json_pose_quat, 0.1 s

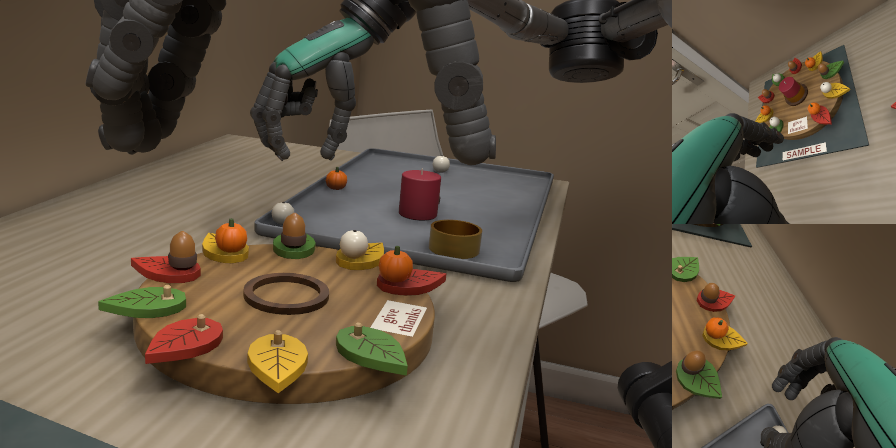R 490 -219 110, 2 1 -100, 96 28 2, 34, tips 15 22 124, 24 71 125, 6 72 125, -10 40 66, -22 40 58. L 440 269 232, 0 0 -100, -100 0 0, 96, tips 15 12 123, 21 -106 124, 4 -106 125, -13 -107 122, -28 -104 102. Base. Camera 416 530 282, 4 -95 -32, -100 -7 6
{"right": {"position": [0.490, -0.219, 0.110], "rotation": [0.005, 0.601, 0.799, 0.012], "gripper": 0.034, "thumb": [0.015, 0.022, 0.124], "index": [0.024, 0.071, 0.125], "middle": [0.006, 0.072, 0.125], "ring": [-0.010, 0.040, 0.066], "little": [-0.022, 0.040, 0.058]}, "left": {"position": [0.440, 0.269, 0.232], "rotation": [0.001, 0.707, -0.707, 0.000], "gripper": 0.096, "thumb": [0.015, 0.012, 0.123], "index": [0.021, -0.106, 0.124], "middle": [0.004, -0.106, 0.125], "ring": [-0.013, -0.107, 0.122], "little": [-0.028, -0.104, 0.102]}, "base": [0.000, 0.000, 0.000]}

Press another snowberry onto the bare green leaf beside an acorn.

{"right": {"position": [0.467, -0.268, 0.105], "rotation": [0.001, 0.584, 0.812, 0.007], "index": [0.024, 0.070, 0.125], "ring": [-0.010, 0.040, 0.065], "little": [-0.022, 0.040, 0.059]}, "left": {"rotation": [0.000, 0.707, -0.707, 0.000]}}
